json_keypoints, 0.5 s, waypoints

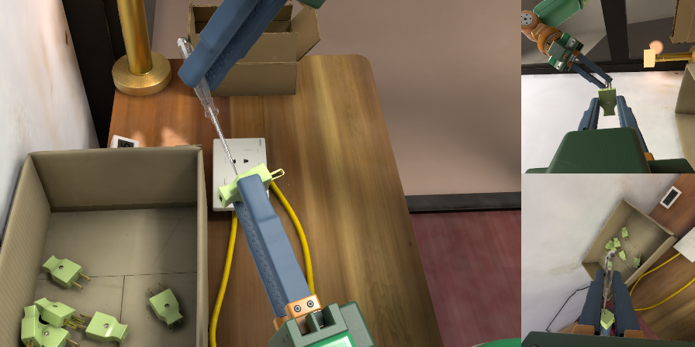R 444 -148 305, 59 20 -78, -64 -47 -61, 12. L 410 -47 261, 32 -89 31, 10 -30 -95, 25. Camera 423 257 642, -4 -66 -75, -100 5 1
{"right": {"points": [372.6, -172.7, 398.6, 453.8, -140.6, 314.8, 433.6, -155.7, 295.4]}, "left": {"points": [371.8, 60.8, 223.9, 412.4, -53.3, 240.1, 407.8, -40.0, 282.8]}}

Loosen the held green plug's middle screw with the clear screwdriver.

{"right": {"points": [371.1, -167.2, 396.7, 447.3, -136.5, 308.7, 434.4, -146.2, 296.5]}, "left": {"points": [372.0, 60.9, 224.1, 406.3, -50.8, 253.2, 413.5, -42.4, 269.8]}}
